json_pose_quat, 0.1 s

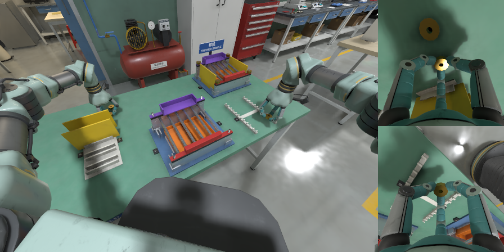R 644 -266 867, 0 0 -100, -77 64 0, 22, tips 0 -20 146, 17 9 145, -16 9 145. L 550 540 817, 0 0 -100, 64 -77 0, 22, tips 0 20 145, 16 -10 144, -15 -9 144. Base. Camera 104 17 1334, 65 13 -75, 19 -98 0
{"right": {"position": [0.644, -0.266, 0.867], "rotation": [0.000, 0.426, -0.905, 0.000], "gripper": 0.022, "thumb": [0.000, -0.020, 0.146], "index": [0.017, 0.009, 0.145], "middle": [-0.016, 0.009, 0.145]}, "left": {"position": [0.550, 0.540, 0.817], "rotation": [0.001, 0.940, 0.341, -0.003], "gripper": 0.022, "thumb": [0.000, 0.020, 0.145], "index": [0.016, -0.010, 0.144], "middle": [-0.015, -0.009, 0.144]}, "base": [0.000, 0.000, 0.000]}

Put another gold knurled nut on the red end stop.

{"right": {"position": [0.635, -0.256, 0.875], "rotation": [0.001, 0.469, -0.883, 0.000], "gripper": 0.007, "thumb": [0.000, 0.002, 0.134], "index": [-0.006, -0.008, 0.130], "middle": [0.007, -0.008, 0.129]}, "left": {"position": [0.549, 0.538, 0.831], "gripper": 0.007, "thumb": [0.000, 0.002, 0.136], "index": [-0.006, 0.004, 0.130], "middle": [0.007, 0.004, 0.130]}}
